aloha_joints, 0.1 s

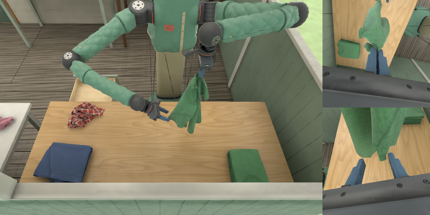R joints 74 51 -85 110 113 -44 -57, 728 -72 1093, 1 79 -62, 99 10 14, 52. L joints 120 34 -97 100 115 -95 -24, 728 73 1442, 0 0 -100, -100 1 0, 2. Torso joints 814. Base. Camera 1387 -121 2116, -57 1 -82, 2 100 1
[2.090, 0.593, -1.689, 1.749, 2.014, -1.662, -0.425, 0.02, 1.296, 0.893, -1.485, 1.919, 1.973, -0.774, -0.996, 0.47, 0.814, 0.000, 0.000, 0.000]

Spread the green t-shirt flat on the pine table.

[2.090, 0.592, -1.689, 1.749, 2.014, -1.662, -0.425, 0.03, 1.289, 0.898, -1.477, 1.915, 1.991, -0.776, -0.997, 0.52, 0.814, 0.000, 0.000, 0.000]
